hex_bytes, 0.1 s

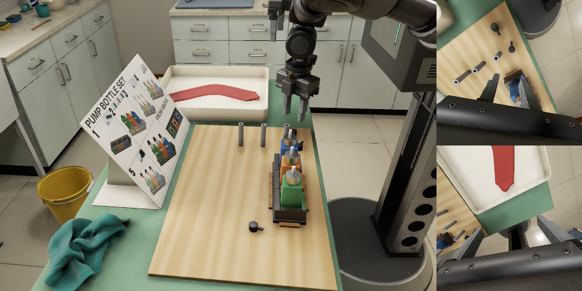R 190 395 1204, 0 100 0, 34 0 94, 110. L 195 506 837, 0 100 0, 65 0 -76, 41. Camera 668, -2 59 81, 100 4 0

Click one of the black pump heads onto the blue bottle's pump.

8008008008008008000008FD7908AA80080E686A08
